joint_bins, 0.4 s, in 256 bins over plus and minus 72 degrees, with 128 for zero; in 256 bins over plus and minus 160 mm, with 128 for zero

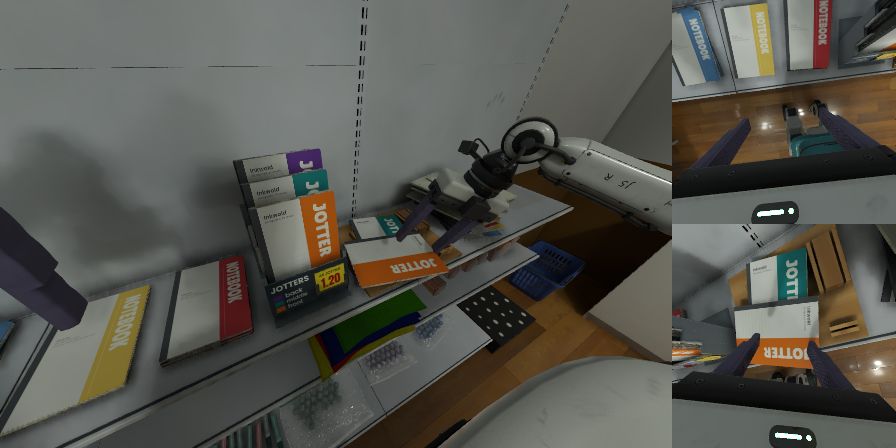R joints 132 96 -117 118 -80 82 52, 401 -391 85, 32 26 -91, -42 -83 -38, 88. L joints 148 39 -109 107 -43 97 -117, 334 166 263, 0 0 -100, 0 -100 0, 128. Torso joints 393. Base. Head -28 36. Camera 147 -41 417, 71 -38 -59, -47 -88 0

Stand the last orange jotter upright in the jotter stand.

136 177 131 134 130 116 110 88 128 128 128 128 128 128 128 255 128 128 128 128 128 128
